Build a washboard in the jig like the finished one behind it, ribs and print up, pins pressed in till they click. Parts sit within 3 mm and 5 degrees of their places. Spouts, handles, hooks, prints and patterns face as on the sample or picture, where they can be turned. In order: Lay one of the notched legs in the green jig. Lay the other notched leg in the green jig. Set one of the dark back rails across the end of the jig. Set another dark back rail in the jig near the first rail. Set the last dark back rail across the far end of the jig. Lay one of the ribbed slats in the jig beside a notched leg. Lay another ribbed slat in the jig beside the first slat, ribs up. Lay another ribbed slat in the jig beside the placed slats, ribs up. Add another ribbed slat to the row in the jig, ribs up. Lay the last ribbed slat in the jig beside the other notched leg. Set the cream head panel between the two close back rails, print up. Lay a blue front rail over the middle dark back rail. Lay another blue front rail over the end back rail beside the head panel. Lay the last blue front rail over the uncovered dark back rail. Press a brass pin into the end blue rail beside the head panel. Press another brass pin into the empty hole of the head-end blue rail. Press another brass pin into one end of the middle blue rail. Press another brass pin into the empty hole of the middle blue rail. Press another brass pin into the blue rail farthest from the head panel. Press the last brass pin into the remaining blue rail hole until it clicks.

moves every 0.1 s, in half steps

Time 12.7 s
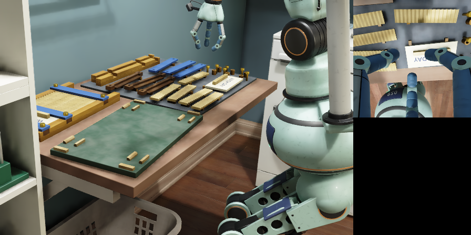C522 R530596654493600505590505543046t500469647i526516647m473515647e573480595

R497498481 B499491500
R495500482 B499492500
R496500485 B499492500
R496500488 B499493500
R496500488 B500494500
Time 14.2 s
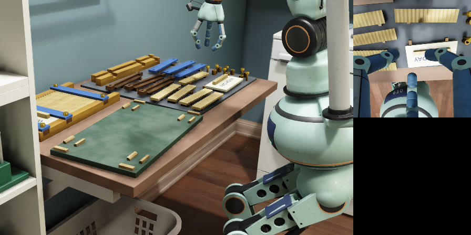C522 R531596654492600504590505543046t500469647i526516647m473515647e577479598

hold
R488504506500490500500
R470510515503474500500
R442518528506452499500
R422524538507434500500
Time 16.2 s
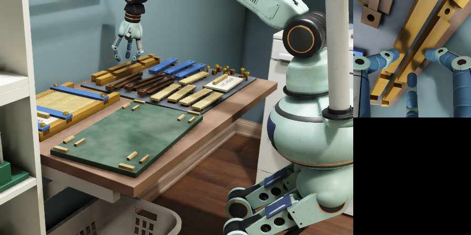C522 R457620691486599508416483551046t500469647i526516647m473515647e530527636

R500502500
hold
hold
R507506493
R512516486
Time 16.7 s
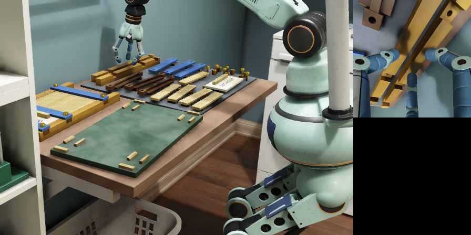C522 R458621690485599509416483551046t500469647i526516647m473515647e530526636

R509522487
R506526492
R504526498
R503522500t500506500i495496500m505497500
R500514500t500512500i489494500m511494500
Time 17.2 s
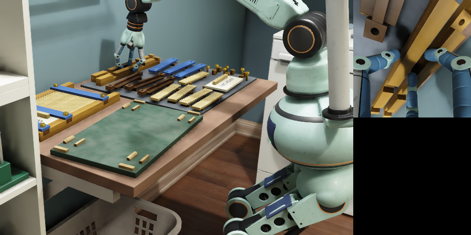C522 R459627688485599509416483551041t500472647i525514647m475514647e530527636

Rt500512500i489494500
R497502500t500502499i497498499m503498499
Rt500503498i496496497m504497497
Rt500506496i493494495m507494495
Rt500508496i492494495m508494495
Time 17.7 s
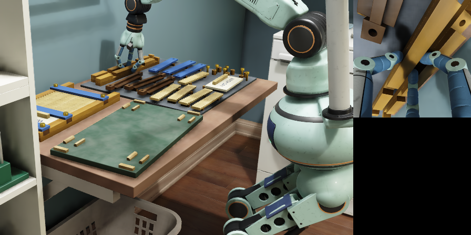C522 R459628688485599509416483551026t500476646i516511645m484511645e529527636

Rt500510497i492493496m508493496
Rt500510497i494494497m506494497
Rm504495498
Ri497495498
hold
Rt500510496i499494499m501494499
R500496500
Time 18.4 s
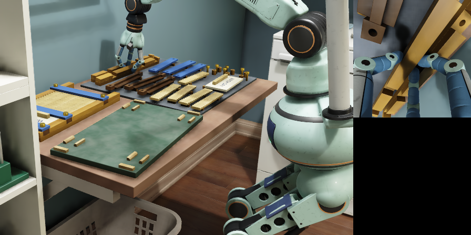C522 R459628688485599509416483551022t500476647i512511644m488511644e529527636

R500484500
R500470497500496500500
R500452478501488498500
R503440453502478497500
R505452423503462495500
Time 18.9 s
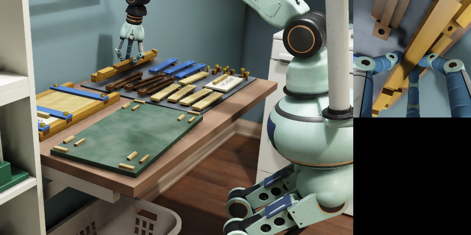C522 R459619683485599508411483543022t500476647i512511644m487511644e531520632

R505472399503450492500i499493498m501493498
R504490389504444491500
R506496387504440491500
R505498384503438492500
R503500387503436492500
